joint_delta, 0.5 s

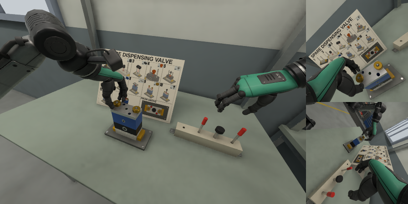R joints 146 109 -96 127 115 -86 -43, 377 -354 181, 25 -10 -96, 44 90 2, 64, tips 15 7 124, 23 86 125, 7 86 125, -10 40 66, -22 39 59. L joints 87 27 -50 111 62 -94 32, 516 5 159, 1 0 -100, -81 59 -1, 37, tips 15 -21 124, 24 -73 126, 7 -72 125, -10 -40 66, -22 -39 60. Torso joints 145. Base. Head -16 22. Camera 206 -26 376, 77 -25 -59, -26 -96 7

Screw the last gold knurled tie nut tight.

R500500500500500500500499t500499500i500500500m500501500r500500500l500500500 L500500500500500500500482t500492500i500512500m500509500r500500499l500500500 B500500500
